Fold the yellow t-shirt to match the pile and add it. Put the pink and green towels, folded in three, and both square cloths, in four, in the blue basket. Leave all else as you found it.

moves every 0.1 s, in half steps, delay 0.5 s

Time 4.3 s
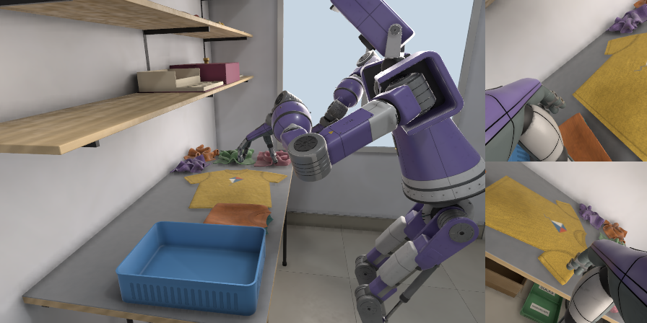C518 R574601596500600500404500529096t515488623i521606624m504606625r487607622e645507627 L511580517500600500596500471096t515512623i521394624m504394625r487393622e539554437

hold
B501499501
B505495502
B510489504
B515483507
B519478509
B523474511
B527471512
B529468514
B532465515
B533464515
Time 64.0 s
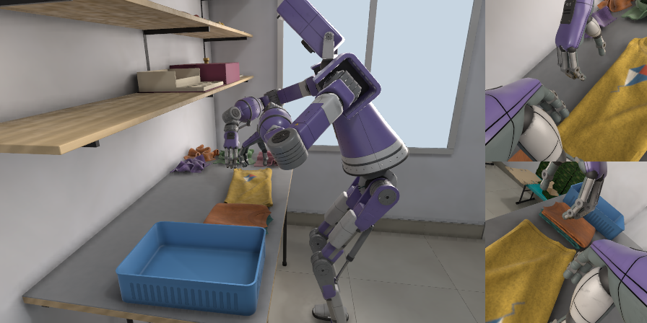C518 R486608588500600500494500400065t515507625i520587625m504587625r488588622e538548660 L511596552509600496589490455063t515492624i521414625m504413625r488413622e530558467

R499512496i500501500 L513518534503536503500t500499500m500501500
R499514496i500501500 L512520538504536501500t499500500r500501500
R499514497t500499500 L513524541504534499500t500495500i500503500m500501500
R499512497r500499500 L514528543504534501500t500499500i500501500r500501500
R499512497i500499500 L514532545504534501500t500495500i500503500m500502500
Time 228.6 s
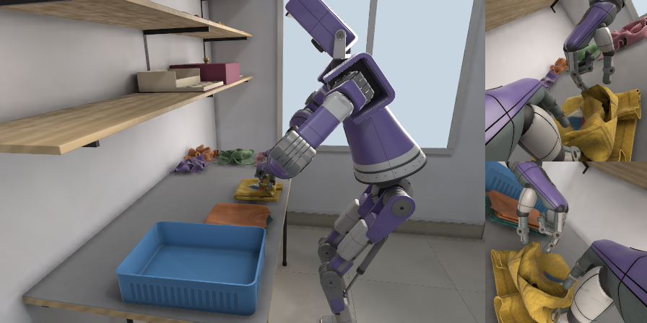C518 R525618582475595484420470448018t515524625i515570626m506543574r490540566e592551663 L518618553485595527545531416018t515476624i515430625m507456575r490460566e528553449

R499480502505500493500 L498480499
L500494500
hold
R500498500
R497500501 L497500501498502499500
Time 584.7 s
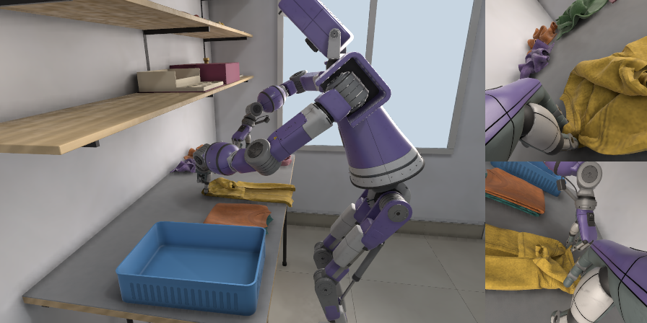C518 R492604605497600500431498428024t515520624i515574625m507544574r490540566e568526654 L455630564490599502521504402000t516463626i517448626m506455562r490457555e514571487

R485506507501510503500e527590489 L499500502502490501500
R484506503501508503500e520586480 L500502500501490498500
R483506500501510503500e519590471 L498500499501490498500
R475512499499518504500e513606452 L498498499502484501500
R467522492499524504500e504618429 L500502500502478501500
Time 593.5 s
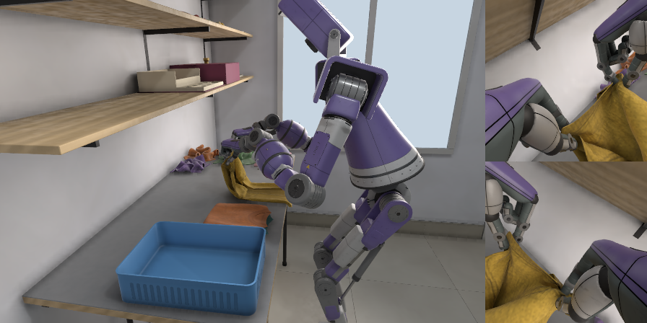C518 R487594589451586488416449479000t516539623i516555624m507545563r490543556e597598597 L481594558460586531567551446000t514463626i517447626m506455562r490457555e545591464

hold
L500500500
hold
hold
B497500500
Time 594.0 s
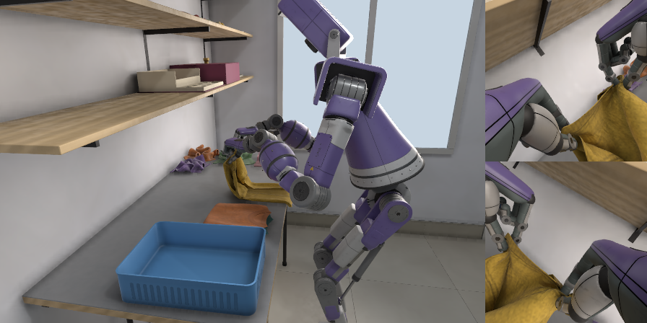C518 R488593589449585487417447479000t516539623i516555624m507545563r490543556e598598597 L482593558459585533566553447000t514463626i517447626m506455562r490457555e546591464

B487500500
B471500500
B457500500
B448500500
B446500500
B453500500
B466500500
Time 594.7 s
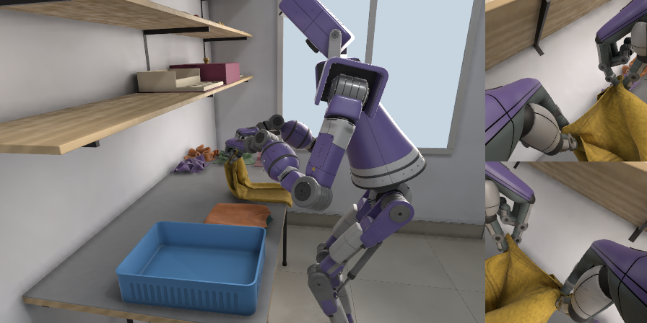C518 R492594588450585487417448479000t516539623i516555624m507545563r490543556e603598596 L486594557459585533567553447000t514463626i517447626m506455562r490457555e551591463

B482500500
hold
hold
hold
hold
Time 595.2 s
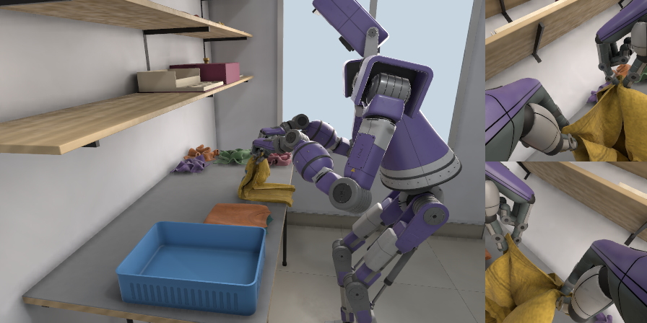C518 R519593583449585487418447479000t516539623i516555624m507545563r490543556e628598591 L513593552458585533566553447000t514463626i517447626m506455562r490457555e576591458

hold
hold
hold
hold
hold
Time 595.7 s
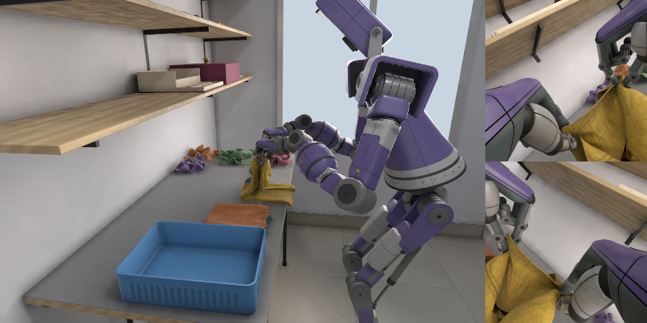C518 R519593583449585487417448479000t516539623i516555624m507545563r490543556e629598591 L513593552459585533566553447000t514463626i517447626m506455562r490457555e577591457

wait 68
R500500500499500502500
R495502502497500508500 L496502501506500506500
R490504505496500516500 L489504500510500512500
R483504505495500520500 L485504501513500517500
R482504504494500521500 L480504503513500517500
R480506503494500521500 L477506505513500517500
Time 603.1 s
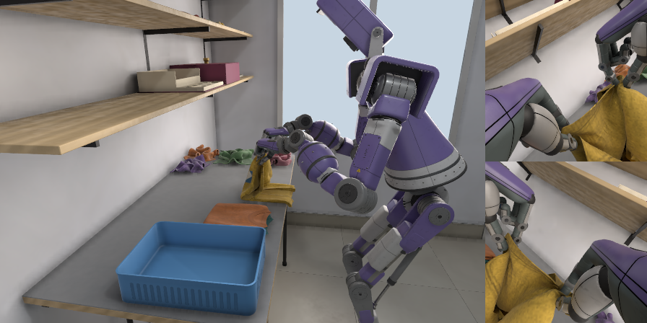C518 R519593583449585487417447479000t516539623i516555624m507545563r490543556e629598591 L513593552459585533566553447000t514463626i517447626m506455562r490457555e577591457

R481506506495500520500 L480506503514500515500
R481506506496500522500 L482506502514500515500
R484506503496500522500e510488538 L484506503513500517500
R489508502494500521500e512484551 L489508502513500517500
R493508502495498520500e509478563 L494510500514500515500
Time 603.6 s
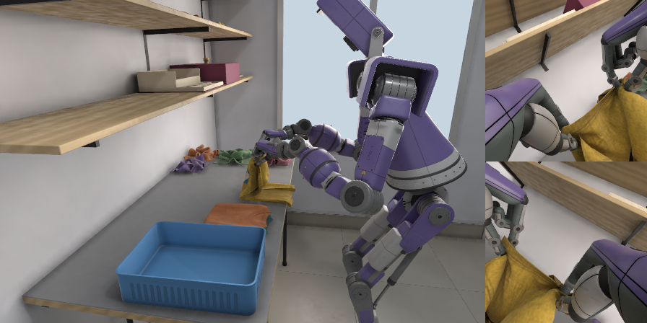C518 R515594584437576484427435482000t516539623i516555624m507545563r490543556e632598591 L509594552449576541559565453000t514463626i517447626m506455562r490457555e583594457

R498512499496498516500e506478555 L496514499510500512500
R499518502496500511500e503486533 L500518500507500509500
R499524504497502508500e503508480 L500520500506500508500
R499522502497500508500 L500520500506498506500
R503510499498500506500 L501512498
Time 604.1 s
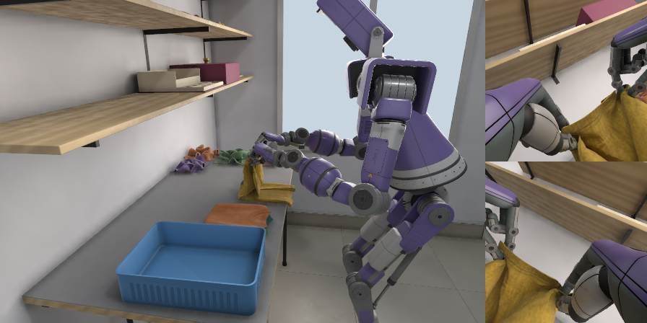C518 R511595584423561481441421485000t516539623i516555624m507545563r490543556e634595602 L505595553439562549548579461000t514463626i517447626m506455562r490457555e592597462

R503504499 L503506499501500503500
L500500500
L499500502500500500500
hold
hold
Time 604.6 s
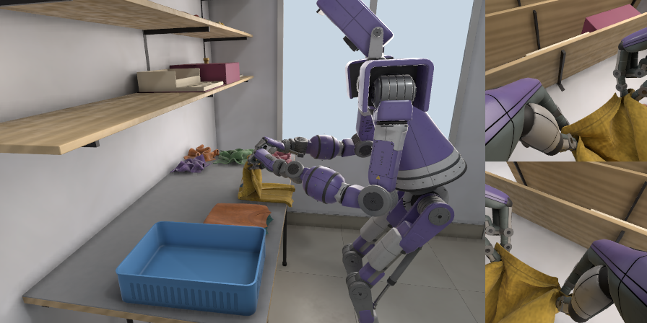C518 R510600585418554479448416487000t516539623i516555624m507545563r490543556e635596597 L504600554434553553542585467000t514463626i517447626m506455562r490457555e600599469

hold
R498500499
hold
hold
hold
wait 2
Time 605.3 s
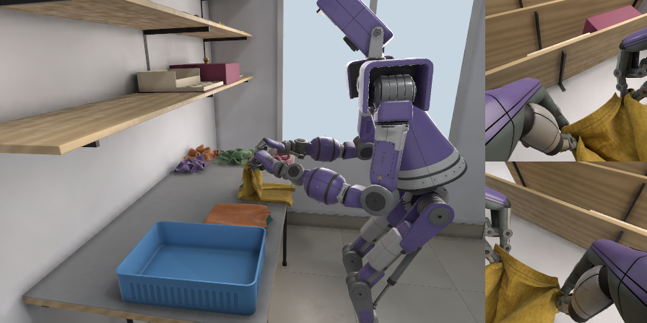C518 R510600585418553479448415487000t516539623i516555624m507545563r490543556e635596596 L504600554434553553541585467000t514463626i517447626m506455562r490457555e600599469

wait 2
Le504502506
hold
Le506502508
R500498500
Le506500508
hold
R507502498 L507500498
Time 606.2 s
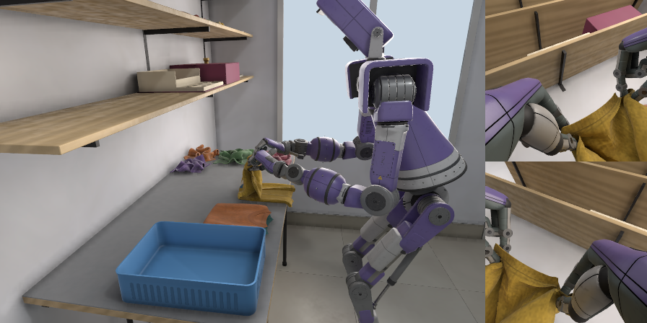C518 R510600585418553479448415487000t516539623i516555624m507545563r490543556e635597597 L504600554434553553541585467000t514463626i517447626m506455562r490457555e601600470

R518502496499500502500 L518502496
R528502493 L528502493
R533502491 L531502492
R537504492 L533504491
R538504490 L535506491
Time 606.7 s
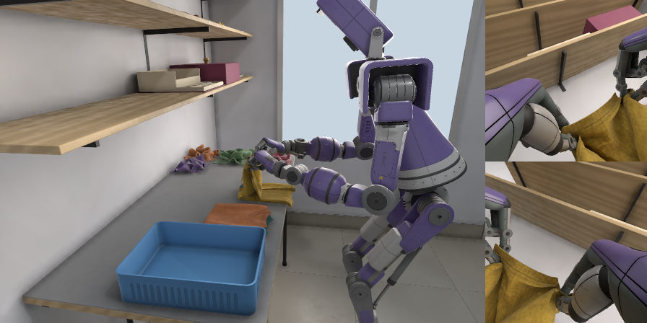C518 R511600585418554479448416487000t516539623i516555624m507545563r490543556e635596596 L505600553434553553541585467000t514463626i517447626m506455562r490457555e602600471

R538506490 L538508490
R538508490 L540508489
R539512491499498502500 L540510489502502501500
R539514491e534494470 L539514491
R539516491499500502500e535490481 L541516491501500503500
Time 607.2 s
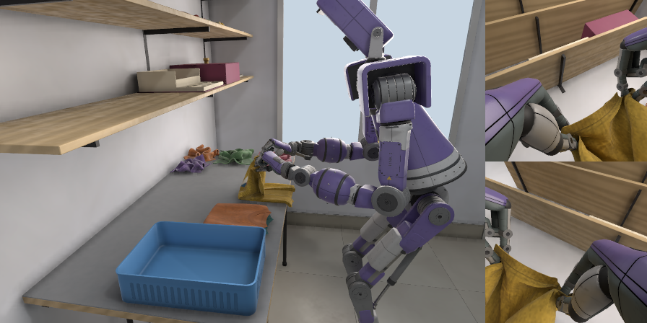C518 R519601583418553479449415487000t516539623i516555624m507545563r490543556e644596592 L513601551434553553541585467000t514463626i517447626m506455562r490457555e611599469

R539518491e536488483 L542518490e539490486
R539520491501500503500e534488482 L542518490e531490484
R540522489e532488482 L539522491502500501500
R540524489499500502500e532488482 L539524491
R539526491e527488484 L539526491
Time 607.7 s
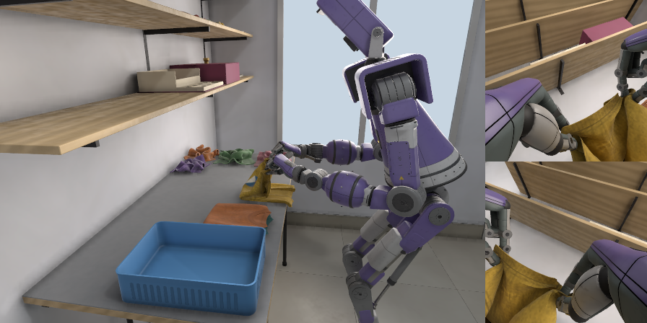C518 R530604580417552479450414487000t516539623i516555624m507545563r490543556e653594585 L524604549434552554540585467000t514463626i517447626m506455562r490457555e621597466

R537530492499500502500e524488487 L539530491501500503500
R532530492e519488490 L535530491
R529530491499500502500e515492493 L531532492
R526532492e512494496 L528532493
R525534494499500502500e509496499 L525534494502500501500
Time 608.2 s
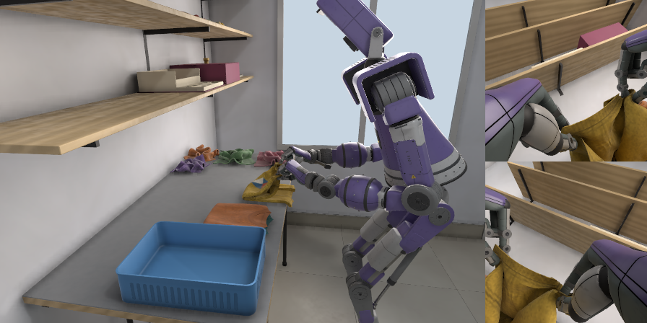C518 R541610578416550479451414487000t516539623i516555624m507545563r490543556e662591580 L535610546433551554540586468000t514463626i517447626m506455562r490457555e629595462

R523534495e506496502 L525534496501500503500
R521536495499498502500e502498505 L523536495501500503500
R519534494e499498508 L521532495
R517528495499500502500e500500506 L517528495502500501500
R514524497e499500504 L514524497
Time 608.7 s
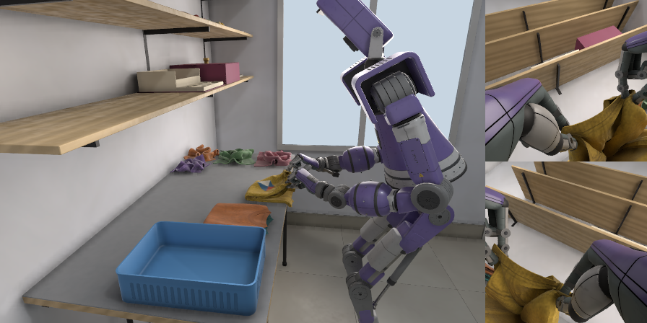C518 R548617576415549479453413488000t516539623i516555624m507545563r490543556e666589578 L542617544432550554539587469000t514463626i517447626m506455562r490457555e633593460

R509514499499500502500e499502504 L507516498501500503500
R502506501
hold
L500498500
hold
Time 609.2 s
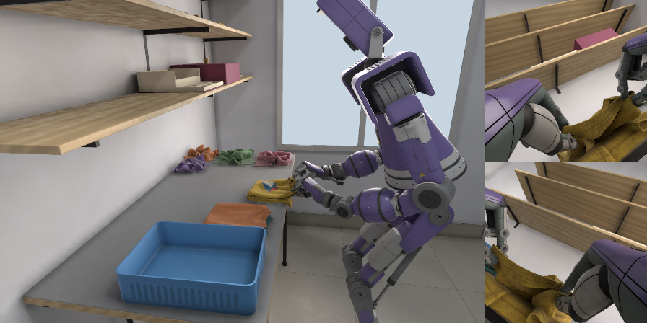C518 R553626574414547478454412488000t516539623i516555624m507545563r490543556e666589579 L548626543432548555537588470000t514463626i517447626m506455562r490457555e634592460

R503502499 L503502499
R504504499e504496508 L504506499
R507506498e504496512 L505508498
R507508498e503496510 L505508498501502498500
R507508498499500497500e504498508 L505508498
R507508498e503498510 L505508498
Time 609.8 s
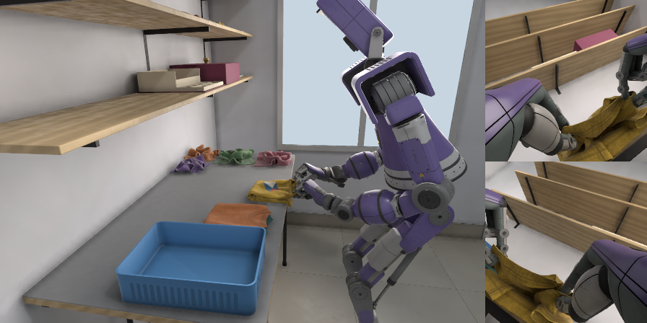C518 R554627574414546478455411488000t516539623i516555624m507545563r490543556e666589579 L548627543431547555536588471000t514463626i517447626m506455562r490457555e634592460

Re504498508 Lt502480493i503520492m500500502r500500502
R501498498i502486495r500501500 L500498500t502487496i502511496m500501506r500501505
R498494499t501510497i502489496m500500501r500500501 L499494502t501499498i499498499m500503508r500502508
R498494499t500503500i501496499m500498504r500499505 L499494502t501500499i498492501m500500507r500500507
R498494499t499492501i499508500m500497507r500498506 L499494502t501499498i498493499m500500506r500501505
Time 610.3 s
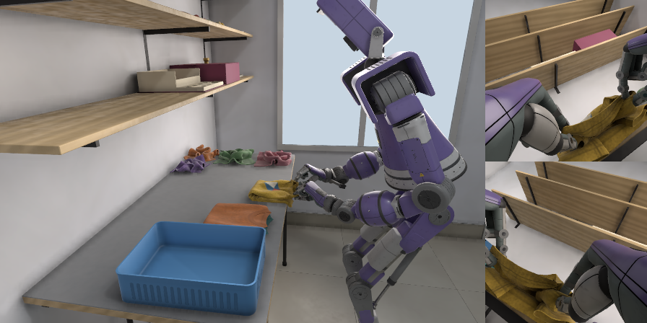C518 R555629574415547478454412489000t516539623i516555624m507545563r490543556e667588582 L550629542432547556537588471000t514463626i517447626m506455562r490457555e634592459

R498494499t499495501i499506501m499499506r500499505 L499494502i499492499r500501503
R498494499t499489501i498510501m499500504r500499506 L497494501t500500499i499495497
R498494499t500496501i499504501m500500502r500499505 L497494501t500501500i500496499m500500501
R507496498t500493500i499507500m500500502 L505496498t500507500i499495500
R517498500t501500500i500501500m500500502 L515498493t500505500i500497501
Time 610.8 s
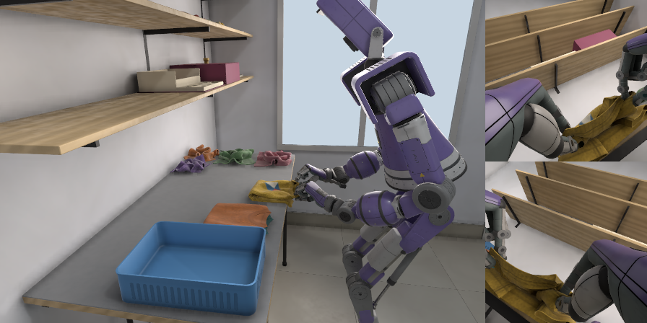C518 R555628574415547478454412489000t516538623i516555625m507543565r490542559e667588582 L550628542432547556537588471000t515465625i516446626m506456571r490458564e634592459

R523498500t500495500i500505500m500500502 L524498492t500509500i499492501
R528498499t500499500i500501500m500501502 L527498490t500504501i500496501
R528496499t500494500i500506500 L525498490t500507500i500493500
R526498499t500499500i500501500 L525498490t500501500i500498500
R523500495499500504500t500494500i500505500 L522500493503500503500t500506500i500495500
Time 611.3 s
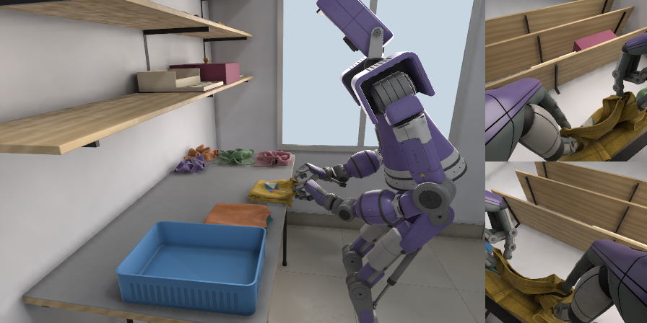C518 R556627574415547478454412489011t515528624i515566625m506543572r490540566e669587582 L550627542432547556537588471005t515467624i515438624m506456574r490460566e636591459

R521504495499500508500t500499500i499500500e504496495 L518504496504500506500t500502500i500499500
R518508496499500510500t501494500i500506500e497502497 L517508500506500508500t500507500i500494500
R518512496496500511500t500499500i500501500e493506495 L516512502507500509500t500501500i499499500
R518514496496498511500t500494500i500505500e491508497 L516514502507500509500t500506500i499494500
R517514495498498512500t500499500i500500499e489508502 L516514504507500509500t500501500i500499500
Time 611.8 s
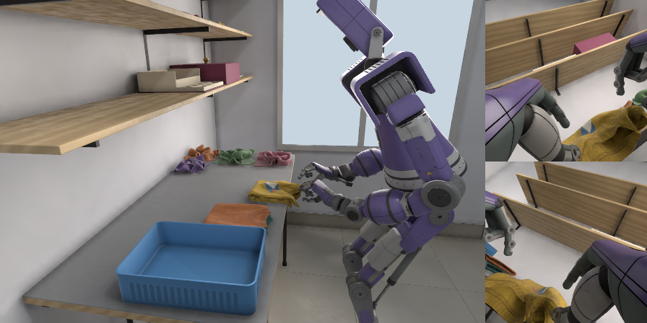C518 R563626573415547478454412489017t515524624i515570626m506544574r490540566e674583581 L557626540432547556537588471016t515475624i515431625m506456574r490460566e640589456

R515516495499498510500t500494500i500505500e487508506 L515516505507500509500t500506500i500494500
R515516495497498509500t500499500i500501500e487510508 L513516505507500509500t500501500i500499500
R511514498496500511500t500495500i500506500e485510505 L511512504507500509500t500506500i500494500
R511510498498500512500t500492500i500508500e483510500 L510510501507500509500t500508500i500493500
R507506498e488508498 L506506502i500493500
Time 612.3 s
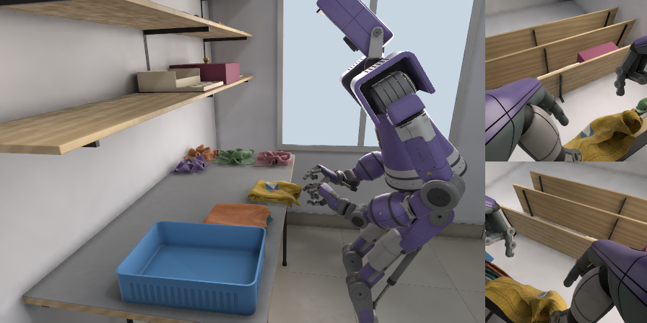C518 R568628572411538476463407490026t515519624i515575626m506544574r490540566e672585580 L562628540428538558530592476025t515481624i515425625m506456574r490460566e639590459

hold
hold
hold
hold
hold
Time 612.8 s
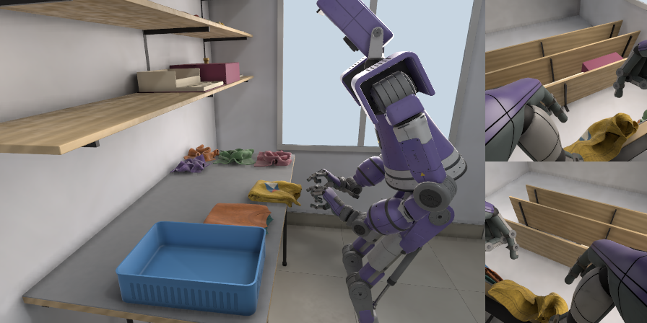C518 R572631571407528475473404493037t515511624i515583625m506544574r490540566e668587581 L565631541425528561522596483037t515489624i515417625m506456574r490460566e636592463

hold
L500502500
hold
L498502499
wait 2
R493508502498500506500t500497500i500504500 L494506500505500504500t500503500i500497500
R486516503496500511500t500498500i500503500e463522508 L487514500507500509500t500502500i500498500
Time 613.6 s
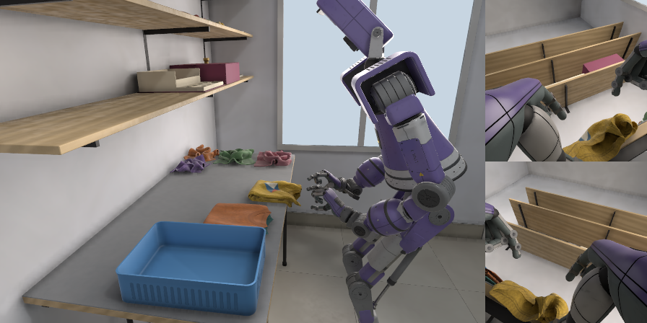C518 R572632571407528475473404493041t515508624i515585625m506544574r490540566e668587581 L565632541426528561522596482041t515491624i515415625m506456574r490460566e636592463

R480520503495500513500t500494500i500506500e452526510 L481518500507500511500t500506500i500494500
R479520505498500512500t500497500i500502500e449524512 L478518501507500509500t500503500i500498500
R477516505498500512500t500493500i500506500e449524507 L477516500507498509500t500507500i500493500
R476512506496498511500i500505500 L476512502507498509500t500506500
R472508507 L473506505504500506500
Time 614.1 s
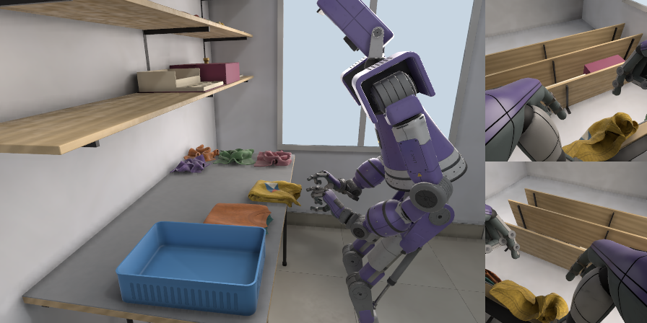C518 R570633571406524475477403494044t515506624i515588625m506544574r490540566e664589582 L564633541425524561519597485043t515493624i515413625m506456574r490460566e633594465

R469502508499500502500 L470502506
R468500508 L468500506500500500500
R468500508 L468500508
R470500506 L469500508
R473500505 L473500505
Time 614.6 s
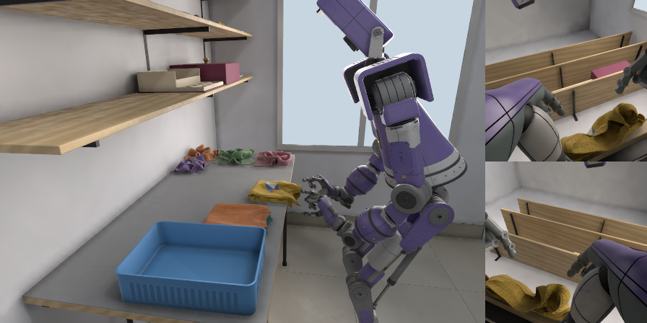C518 R564637573405514473487401497055t515499625i515595625m506544574r490540566e652595583 L557636541423514562511599491056t515502624i515405625m506456574r490460566e623598472

R471500504t500505501i500495501r500500499 L471500504t500495501i500505501m500500499
R468500508t500501500i500499500r499500500 L468500508t500499500i500501500m499500500
R466500507t500505501i500495501r500500499 L465500509t500495501i500505501m500500499
R468500508t501511501i501489501m500500497r500500497 L468500508t501490501i501509501m500500497r500500497
R475498506t501516500i501484500 L473498505t500501499i500498499m500500501r500500501
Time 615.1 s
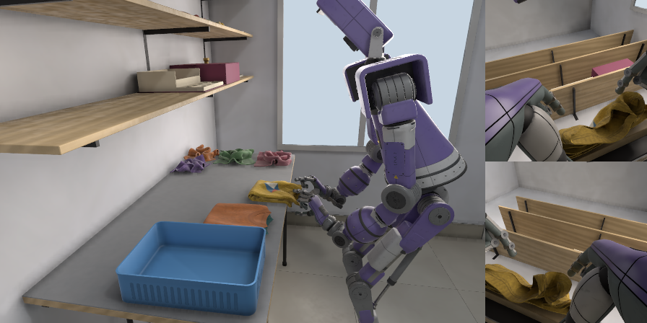C518 R556637575404514474487401497056t515499625i515595625m506544574r490540566e646597584 L549636543423514562511599492056t515502624i515405625m506456574r490460566e617599474

R479494505i501488500m500500497r500500497 L480496503t500504499r500500501
R489490502t499489499i499512499m500500503r500500503 L489490502m500500502
R497484501t499484499i499516499 L497484501i500497500
R507484498t499484499 L507484498
R514488497t500496499 L512486496t500499500i500501500
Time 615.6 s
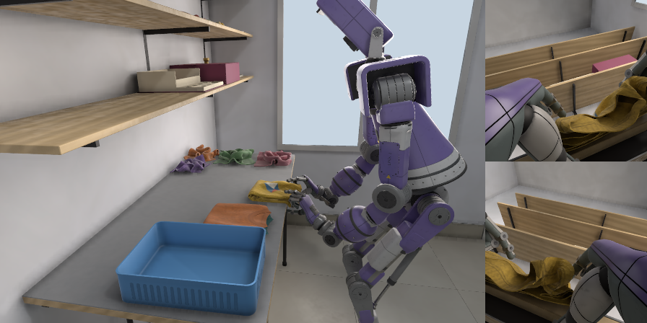C518 R547636576405514474487401497038t515510626i516582627m506544572r490540563e639598585 L541636545423514562511599492044t515494625i515413627m506456572r490460564e611600476

R513488498501500498500t500506500i500496500m500500499r500500499 L514488497498500499500i500502500
R511488498501500496500t500501500i500498500m499500500r500500499 L511488498497500497500t500498500i500502500
R505490498502500494500t500501500m499500500r500499500 L507492498496500494500t500498500i500503500
R503494499503500492500t500506500i500494500m500500499r500500499 L502494501496500494500t500492501i500508501m500500498r500500498
R500496500501500492500t501510500i501491500m501500497r500500498 L499496502496500494500t501485500i501515500m500500497r500500497
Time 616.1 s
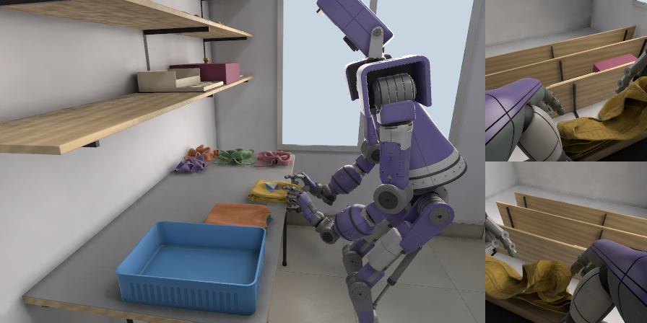C518 R547633576405514474487401497055t515499625i515594626m506544574r490540566e642598586 L540633545423514562511599491054t515500624i515405625m506456574r490460566e613600475

R498496499501500492500t500501500i500499500m501500500r500500501 L499496502494500494500t500497500i500503500m500500501r500500501e509496482
R498496499503500491500t500502500i500498500 L500496500494500492500t500504499i500501499m500500502r500500502
R500496500503500491500t500502500i500497500r500500501 L500494500494500492500t500496500i500503500m500500501r500500501
R500496500503500492500t500510500i500488500m500500499r500501498 L500496500494500494500t500487499i500512499m500500497r500500498
R498498499503500492500t500502500i500498500m500500501r500501500 L499496502494500494500t500485499i500512499r500500497
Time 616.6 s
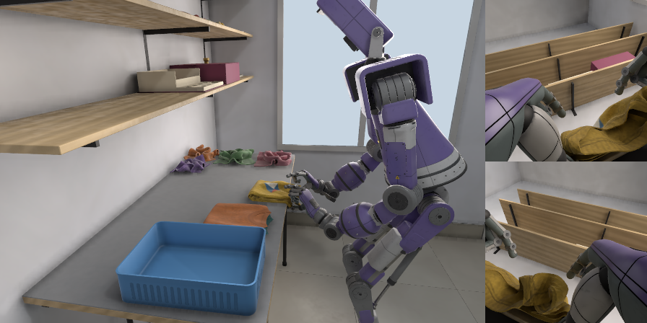C518 R549631576406520474481402495043t515507625i515586626m506544573r490540565e649596586 L542631544424520561515598488042t515493625i515415626m506456573r490460564e619599470

R498498499503500491500t500503500i500497500r500500501 L498498499494500492500t500501500i500501500m500500501r500500501
R498498499501500490500t500502500i500497500 L498498499494500494500t499500500i500499500
R500498500501500490500i500495500 L500500500494500494500t500501500i500500501
R500500500503500492500t500505500i500494500 L500500500494500494500t500492499i500508499m500500499r500500499
R500500500503500492500i500495500 L500500500494500492500t500498500i500501500m500500501r500500501
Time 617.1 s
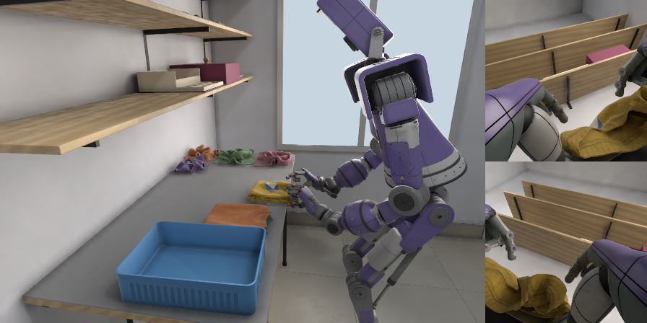C518 R548631576407528474473404493033t515513625i515578626m507544573r490541565e653594588 L542630545425529560522596482028t515484624i515426625m506456572r490460564e622597467

R500500500503500491500t500507500i500494500 L499500502494500492500t500495500i500504500m500500501r500500501
R500502500503500491500t500505500 L500500500494500494500t500496501m500500501r500500501
R500502500501500490500t500505500i500494500 L500502500494500494500t500493500i500504500
R502500501501500492500t500505500 L500502500494500494500t500496500i500504500
R502500501503500492500t500505500i500494500 L501500498494500494500t500495500i500504500
